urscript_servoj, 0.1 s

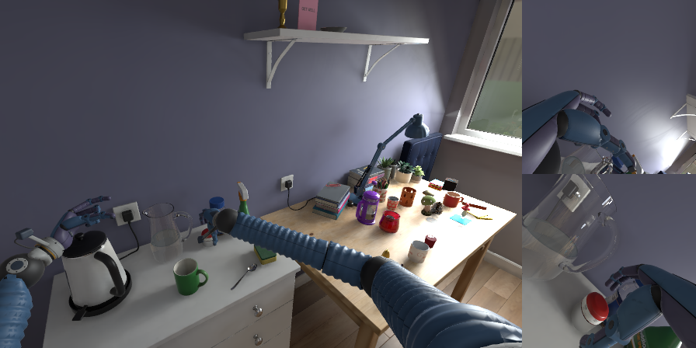R joints 42 42 -48 92 15 -49 48, 888 -311 144, 40 -2 -92, 92 2 40, 94, tips 15 -13 141, 24 96 142, 6 96 142, -8 32 71. L joints 34 11 -17 87 91 -35 31, 857 1 388, 1 -99 16, -99 -3 -10, 54, tips 15 7 141, 15 -90 142, 6 -34 80, -9 -32 71. Torso joints 469. Camera 76 -52 800, 77 -48 -43, -53 -85 0
servoj([0.7335, 0.7299, -0.8299, 1.6093, 0.2535, -0.8591, 0.8369]) # right
rq_move(50) # right
set_thumb([0.015, -0.013, 0.141]) # right
set_index([0.024, 0.096, 0.142]) # right
set_middle([0.006, 0.096, 0.142]) # right
set_ring([-0.008, 0.032, 0.071]) # right
servoj([0.5897, 0.1846, -0.2981, 1.5192, 1.5899, -0.6104, 0.5401]) # left
rq_move(136) # left
set_thumb([0.015, 0.007, 0.141]) # left
set_index([0.015, -0.090, 0.142]) # left
set_middle([0.006, -0.034, 0.080]) # left
set_ring([-0.009, -0.032, 0.071]) # left
set_torso([0.469])

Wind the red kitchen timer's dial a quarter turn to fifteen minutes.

servoj([0.7985, 0.7408, -0.8897, 1.5647, 0.3693, -0.8325, 0.6958]) # right
rq_move(49) # right
set_ring([-0.009, 0.032, 0.071]) # right
set_middle([0.007, -0.034, 0.080]) # left
set_ring([-0.009, -0.032, 0.070]) # left
